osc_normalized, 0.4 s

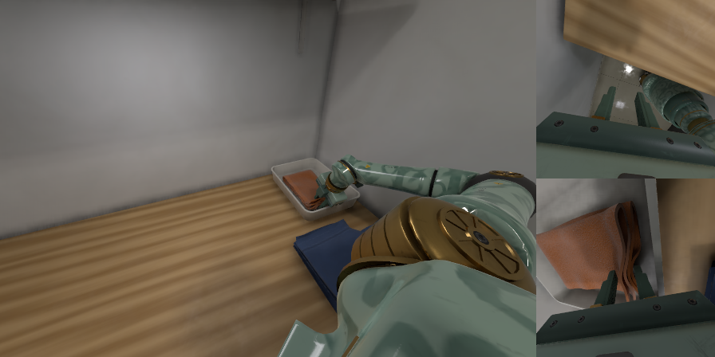R 307 -636 820, 35 -21 -91, -77 49 -40, 30. L 413 352 939, 0 -1 -100, -41 -91 1, 35. Base. Head -54 35. Camera 147 -71 1319, 47 -66 -58, -81 -58 0

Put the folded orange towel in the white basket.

[-0.014, 0.007, 0.043, 0.097, 0.157, 0.011, 0.30, 0.000, 0.000, 0.000, 0.000, 0.000, 0.000, 0.37, 0.000, 0.000, 0.000, 0.000, 0.000]
